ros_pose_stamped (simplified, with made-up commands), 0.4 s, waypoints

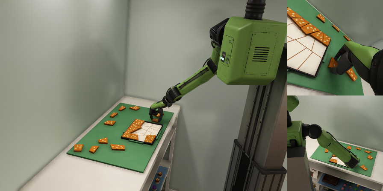R 253 -530 876, -4 -9 -99, 84 -55 2, 18, tips 14 23 125, 15 68 126, 6 43 74, -10 40 66. Base. Camera 609 973 1618, -16 -92 -36, -99 15 7
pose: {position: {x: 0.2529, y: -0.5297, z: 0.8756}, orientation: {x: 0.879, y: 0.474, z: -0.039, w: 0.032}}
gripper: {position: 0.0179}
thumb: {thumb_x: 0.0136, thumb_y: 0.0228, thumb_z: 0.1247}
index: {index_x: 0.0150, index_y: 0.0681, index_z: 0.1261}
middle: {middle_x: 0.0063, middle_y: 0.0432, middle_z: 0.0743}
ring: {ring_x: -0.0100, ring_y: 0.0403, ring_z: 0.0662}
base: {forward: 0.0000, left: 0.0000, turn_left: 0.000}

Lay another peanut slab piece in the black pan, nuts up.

pose: {position: {x: 0.2539, y: -0.5330, z: 0.8940}, orientation: {x: 0.879, y: 0.473, z: -0.039, w: 0.034}}
gripper: {position: 0.0020}
thumb: {thumb_x: 0.0156, thumb_y: 0.0287, thumb_z: 0.1232}
index: {index_x: 0.0160, index_y: 0.0625, index_z: 0.1241}
middle: {middle_x: 0.0064, middle_y: 0.0433, middle_z: 0.0704}
ring: {ring_x: -0.0100, ring_y: 0.0403, ring_z: 0.0627}
